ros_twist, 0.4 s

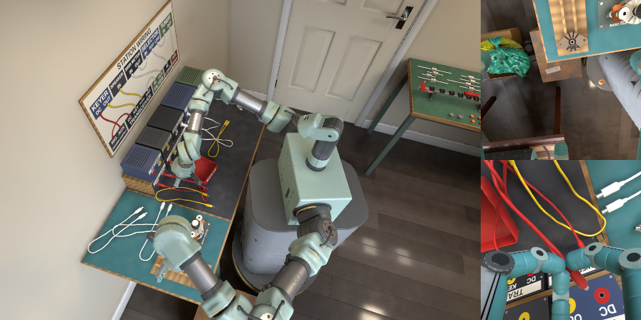R 517 -121 124, 27 -10 -96, 94 24 24, 2, tips 0 -4 132, 11 7 132, -8 5 131. L 458 283 310, 0 0 -100, 0 -100 0, 142, tips 0 82 147, 71 -41 147, -71 -41 147. Base. Camera 352 508 1190, -8 -55 -83, -100 6 5

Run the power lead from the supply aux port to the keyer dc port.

right_twist: {linear: {x: 0.088, y: -0.030, z: -0.033}, angular: {x: 0.02, y: -0.02, z: -0.10}}
right_gripper: {position: 0.000}
right_thumb: {thumb_x: 0.000, thumb_y: -0.002, thumb_z: 0.003}
right_index: {index_x: 0.005, index_y: 0.002, index_z: 0.005}
right_middle: {middle_x: -0.004, middle_y: 0.002, middle_z: 0.003}
left_twist: {linear: {x: 0.000, y: 0.000, z: 0.000}, angular: {x: 0.00, y: 0.00, z: 0.00}}
left_gripper: {position: 0.142}
left_thumb: {thumb_x: 0.000, thumb_y: 0.000, thumb_z: 0.000}
left_index: {index_x: 0.000, index_y: 0.000, index_z: 0.000}
left_middle: {middle_x: 0.000, middle_y: 0.000, middle_z: 0.000}
cmd_vel: {linear: {x: 0.000, y: 0.000}, angular: {z: 0.000}}
